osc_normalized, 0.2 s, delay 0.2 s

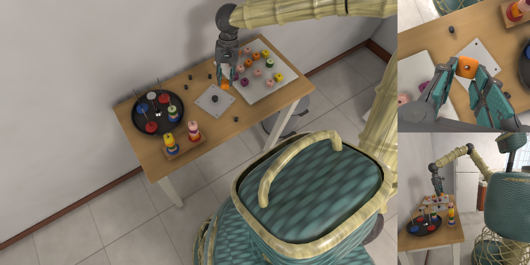R 629 -24 151, -21 6 -98, 30 95 -1, 31. Base. Camera 50 148 905, 44 -3 -90, -19 -98 -6

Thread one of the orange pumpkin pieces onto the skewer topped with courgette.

[-0.035, 0.291, 0.068, 0.012, -0.004, -0.110, 0.48, 0.000, 0.000, 0.000]
